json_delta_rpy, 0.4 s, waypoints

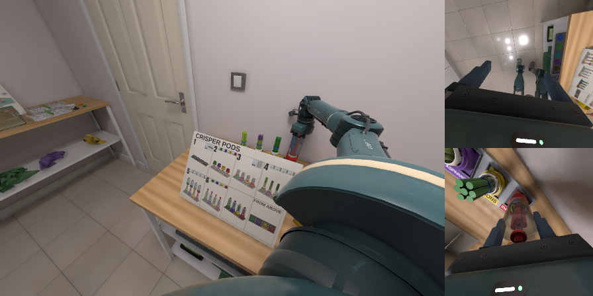R 318 -754 145, -1 0 -100, -12 -99 0, 59. L 472 236 385, 0 0 -100, 0 -100 0, 110. Base. Head -41 36. Camera 95 -57 569, 61 -53 -58, -66 -75 0

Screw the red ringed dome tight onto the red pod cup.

{"right": {"position": {"x": 0.7, "y": -0.6, "z": -1.4}, "rotation": {"roll": -0.1, "pitch": -0.3, "yaw": -3.7}, "grip": 0.66}, "left": {"position": {"x": 0.1, "y": -0.4, "z": 0.0}}, "base": {"forward": -0.1, "left": -0.1, "turn_left": 0.0}, "head": {"pan": -0.1, "tilt": 0.0}}
